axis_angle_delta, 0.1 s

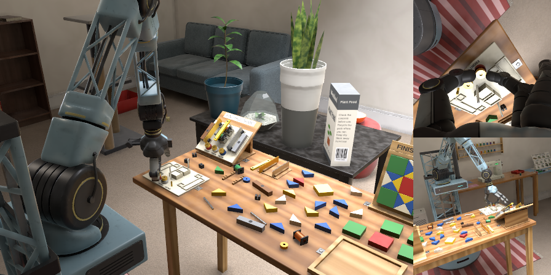R 547 333 29, 8 9 -99, 70 70 12, 19, tips 0 -25 158, 30 119 161, 0 18 160, -30 119 161. Base. Camera -212 -713 754, 64 65 -41, 71 -71 -2

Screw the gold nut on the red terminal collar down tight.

position: 0.0 0.0 0.0; gripper: 2.9; thumb: 0.0 -0.3 0.0; index: 0.0 0.3 -0.2; middle: 0.0 0.7 0.0; ring: 0.0 0.2 -0.2
base: 0.0 0.0 0.0
